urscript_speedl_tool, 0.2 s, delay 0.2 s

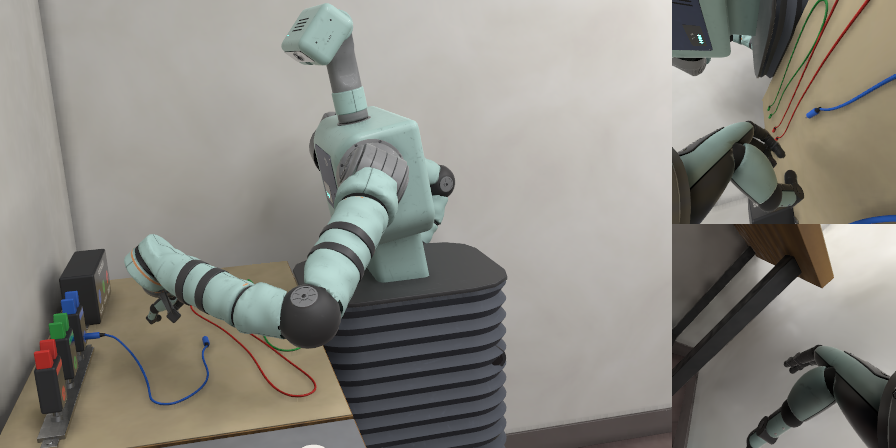R -44 735 1749, -36 91 21, -79 -42 44, 81, tips 13 -10 103, 18 89 104, 3 90 105. L -344 482 1205, -53 79 31, -50 0 -87, 11, tips 14 -23 91, 14 -56 92, 5 -36 62. Base. Camera 1358, -1 26 97, 100 5 0

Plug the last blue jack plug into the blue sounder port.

speedl(in_tool([0.000, 0.000, 0.000, 0.00, 0.00, 0.00]), a=5) # right
rq_move(0) # right
set_thumb([0.000, 0.000, 0.000]) # right
set_index([0.000, 0.000, 0.000]) # right
set_middle([0.000, 0.000, 0.000]) # right
speedl(in_tool([0.057, -0.047, -0.019, 0.43, -0.02, 0.55]), a=5) # left
rq_move(220) # left
set_thumb([0.000, 0.000, 0.000]) # left
set_index([0.000, 0.000, 0.000]) # left
set_middle([0.000, 0.000, 0.000]) # left
set_base([0.000, 0.000, 0.00])
